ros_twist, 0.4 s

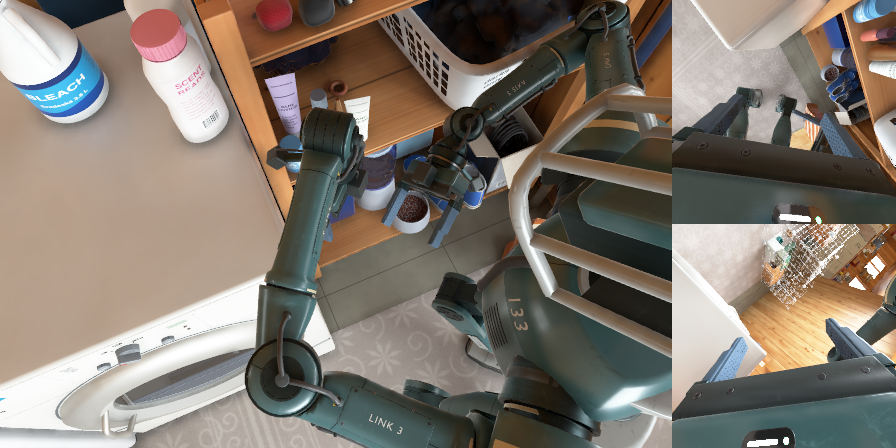R 299 -93 900, 13 94 -30, -80 28 53, 110. L 413 -56 1000, 0 0 -100, 0 -100 0, 110. Camera 228 261 1778, 21 -33 -92, -92 -38 -7

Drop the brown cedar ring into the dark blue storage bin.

right_twist: {linear: {x: 0.066, y: -0.030, z: -0.057}, angular: {x: 0.69, y: 1.50, z: -1.15}}
right_gripper: {position: 0.110}
left_twist: {linear: {x: 0.000, y: 0.000, z: 0.000}, angular: {x: 0.00, y: 0.00, z: 0.00}}
left_gripper: {position: 0.110}
